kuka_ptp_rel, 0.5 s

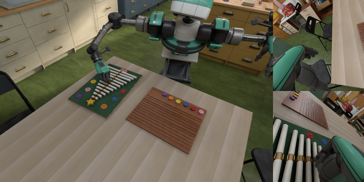R joints 103 98 -97 97 133 -56 -71, 472 -438 50, 11 13 -99, 61 77 17, 0, tips 21 44 80, 17 47 124, 6 43 74, -10 40 66, -23 39 60. L joints 117 86 -58 119 86 -99 40, 454 366 319, 0 0 -100, -98 -18 0, 96, tips 15 12 123, 21 -106 124, 4 -106 125, -13 -107 122, -28 -104 102. Torso joints 128. Base. Camera 1214 -52 760, -69 -17 -70, -26 97 2

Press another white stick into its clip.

R: PTP_REL {A1 -1.27, A2 -2.35, A3 -1.09, A4 -2.85, A5 1.67, A6 1.28, A7 -2.44}
R: SET_index({index_x 0.5, index_y -1.2, index_z 0.0})
L: PTP_REL {A1 -0.05, A2 -0.21, A3 -0.07, A4 -0.03, A5 -0.13, A6 -0.04, A7 0.12}
